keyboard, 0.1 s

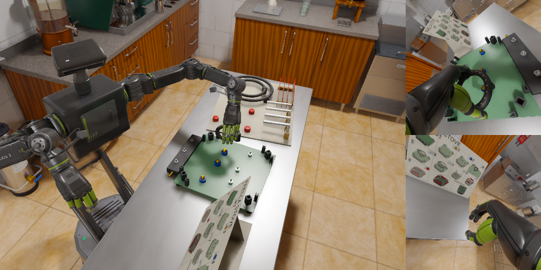R -333 782 580, 0 100 0, 75 0 -66, 28, tips 16 25 124, 24 69 125, 7 69 125, -10 41 66, -22 39 60. L 136 918 1081, 0 100 0, 17 0 99, 96, tips 16 11 123, 21 -113 120, 4 -105 125, -13 -105 122, -28 -103 103. Base. Camera 1948, 2 65 76, 100 -3 0

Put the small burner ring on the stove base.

R> x1 L> d1 s5 q8 x6
